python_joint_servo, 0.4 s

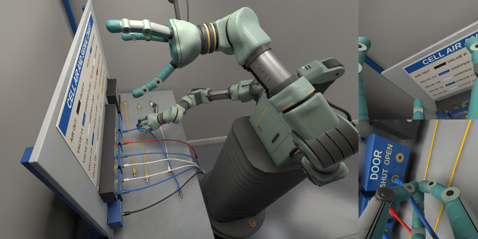R joints 52 34 -52 103 46 -110 -77, 660 -272 937, 74 -30 -60, -55 24 -80, 0, tips 0 -6 147, 7 4 147, -6 4 147. L joints 139 11 -95 67 -139 82 -51, 656 40 1535, 98 0 -17, 0 -100 0, 142, tips 0 82 147, 71 -41 147, -71 -41 147. Torso joints 360. Base. Camera 639 403 1732, -19 -65 -74, -98 20 8
right.servo_j([0.909, 0.590, -0.906, 1.801, 0.808, -1.926, -1.344])
right.gripper.move(0.000)
right.move_thumb(0.000, -0.006, 0.147)
right.move_index(0.007, 0.004, 0.147)
right.move_middle(-0.006, 0.004, 0.147)
left.servo_j([2.429, 0.185, -1.662, 1.164, -2.419, 1.425, -0.894])
left.gripper.move(0.142)
left.move_thumb(0.000, 0.082, 0.147)
left.move_index(0.071, -0.041, 0.147)
left.move_middle(-0.071, -0.041, 0.147)
torso.move(0.360)
base.move(0.000, 0.000, 0.000)

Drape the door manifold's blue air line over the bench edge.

right.servo_j([0.947, 0.734, -0.761, 2.167, 1.259, -2.274, -1.195])
right.gripper.move(0.059)
right.move_thumb(0.000, 0.031, 0.116)
right.move_index(-0.034, -0.020, 0.098)
right.move_middle(0.036, -0.021, 0.097)
left.servo_j([2.429, 0.185, -1.663, 1.165, -2.419, 1.426, -0.894])
